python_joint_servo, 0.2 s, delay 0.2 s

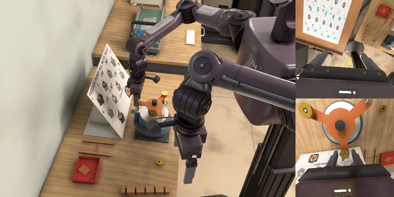R joints 67 63 -89 92 -71 -11 136, 451 -348 181, 0 0 -100, 31 95 0, 44. L joints 162 48 -143 112 -85 41 135, 415 298 541, 0 0 -100, 0 -100 0, 110. Torso joints 918. Base. Camera 611 836 1245, -13 -74 -66, -99 14 4
right.servo_j([1.178, 1.098, -1.554, 1.612, -1.238, -0.190, 2.368])
right.gripper.move(0.044)
left.servo_j([2.827, 0.834, -2.487, 1.954, -1.478, 0.721, 2.350])
left.gripper.move(0.110)
torso.move(0.918)
base.move(0.000, 0.000, 0.000)

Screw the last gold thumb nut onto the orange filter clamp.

right.servo_j([1.209, 1.113, -1.533, 1.657, -1.293, -0.182, 2.368])
